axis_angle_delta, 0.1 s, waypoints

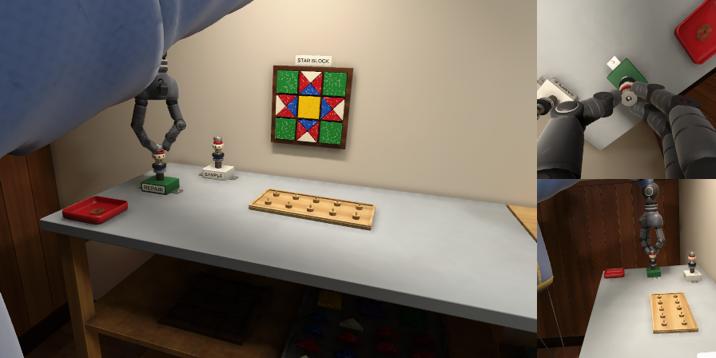R 625 333 126, -1 0 -100, -91 41 1, 10, tips 0 -17 176, 15 16 178, -15 15 177. Camera 105 -457 331, 74 60 -31, 64 -77 3

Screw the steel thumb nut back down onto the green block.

position: -0.2 -0.2 0.1; rotation: -0.01 0.00 -1.00 32.6; gripper: 0.0; thumb: 0.0 2.2 -1.0; index: 0.0 -1.8 -0.8; middle: 0.0 -1.6 -0.7
